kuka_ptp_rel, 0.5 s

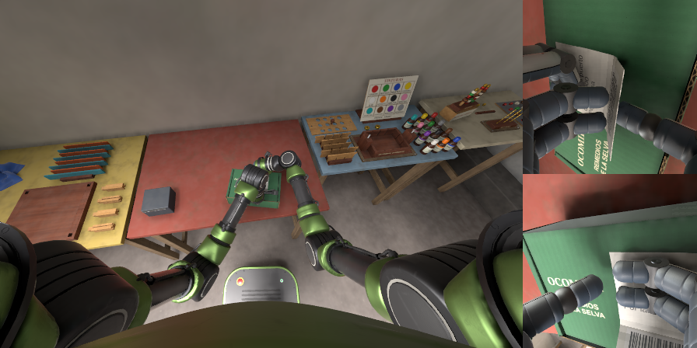R joints -12 13 81 62 -70 104, 573 27 89, 10 41 -90, -19 -88 -43, 8, tips 0 -14 130, 12 11 129, -12 12 130. L joints -30 5 101 3 -110 23, 501 -2 98, 56 -10 -82, -81 10 -57, 3, tips 0 11 128, 12 -9 130, -12 -9 130. Torso joints 670. Base. Camera 99 -2 881, 52 -1 -85, -2 -100 0

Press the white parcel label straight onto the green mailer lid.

R: PTP_REL {A1 -0.01, A2 -0.14, A3 0.27, A4 -0.03, A5 -0.02, A6 0.08}
R: GRIP(13.2)
R: SET_index({index_x 0.0, index_y 2.3, index_z 1.4})
R: SET_middle({middle_x 0.0, middle_y 1.1, middle_z 0.6})
L: PTP_REL {A1 -0.52, A2 -1.43, A3 1.55, A4 0.28, A5 -0.18, A6 0.56}
L: GRIP(18.3)
L: SET_thumb({thumb_x 0.0, thumb_y 4.3, thumb_z 1.4})
L: SET_index({index_x 0.0, index_y -1.0, index_z 0.3})
L: SET_middle({middle_x 0.0, middle_y -1.0, middle_z 0.3})
